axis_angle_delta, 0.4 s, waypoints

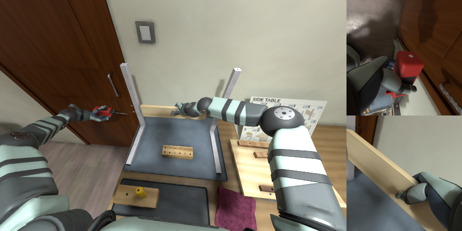R 615 43 185, 7 37 -93, 98 16 14, 9, tips 14 30 104, 18 52 106, 2 50 107, -11 48 102. L 621 496 159, 87 -49 -4, 8 6 100, 35, tips 10 -10 106, 22 -55 107, 3 -61 105, -11 -61 102. Base. Head 6 48. Camera 135 11 700, 66 6 -74, 10 -100 0

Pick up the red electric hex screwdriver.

right position: -0.1 -0.2 0.2; rotation: 0.89 -0.44 -0.07 0.1; gripper: 0.0; thumb: 0.2 4.5 -3.3; index: -0.3 -3.3 -2.0; middle: 0.2 -1.4 -0.6; ring: 0.1 -0.5 -0.2
left position: -0.1 0.0 0.4; rotation: -0.53 -0.72 0.45 0.7; gripper: 2.0; thumb: 0.1 -1.8 -0.2; index: -0.3 1.3 -0.4; middle: 0.0 0.4 -0.1; ring: 0.0 0.7 -0.1
base: 0.0 0.0 0.0
